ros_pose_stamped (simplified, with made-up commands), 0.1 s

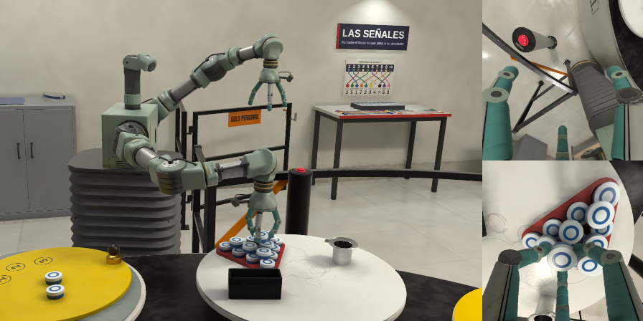R 513 -501 178, 0 0 -100, 26 97 0, 40, tips 0 -29 146, 24 14 146, -24 13 146. L 560 102 500, 0 0 -100, 0 -100 0, 142, tips 0 82 147, 71 -41 147, -71 -41 147. Base. Camera 394 -2067 837, 3 97 -26, 100 -2 4
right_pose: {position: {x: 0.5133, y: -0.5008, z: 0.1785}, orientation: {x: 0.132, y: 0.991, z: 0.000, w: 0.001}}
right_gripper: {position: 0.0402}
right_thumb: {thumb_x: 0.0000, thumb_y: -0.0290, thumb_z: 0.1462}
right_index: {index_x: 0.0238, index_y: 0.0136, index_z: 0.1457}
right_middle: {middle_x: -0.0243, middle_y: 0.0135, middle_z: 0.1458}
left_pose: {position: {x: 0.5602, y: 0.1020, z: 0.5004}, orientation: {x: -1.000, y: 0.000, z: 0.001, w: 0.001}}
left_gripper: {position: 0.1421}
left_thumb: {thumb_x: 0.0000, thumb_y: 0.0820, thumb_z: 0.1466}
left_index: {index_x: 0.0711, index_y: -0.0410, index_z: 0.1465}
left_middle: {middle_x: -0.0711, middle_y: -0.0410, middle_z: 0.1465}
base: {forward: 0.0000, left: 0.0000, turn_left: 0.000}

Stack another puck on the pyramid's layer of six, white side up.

right_pose: {position: {x: 0.5135, y: -0.5005, z: 0.1618}, orientation: {x: 0.132, y: 0.991, z: 0.001, w: 0.001}}
right_gripper: {position: 0.0253}
right_thumb: {thumb_x: 0.0000, thumb_y: -0.0193, thumb_z: 0.1432}
right_index: {index_x: 0.0123, index_y: 0.0068, index_z: 0.1411}
right_middle: {middle_x: -0.0133, middle_y: 0.0067, middle_z: 0.1412}
left_pose: {position: {x: 0.5603, y: 0.1017, z: 0.5005}, orientation: {x: -1.000, y: 0.000, z: 0.000, w: 0.001}}
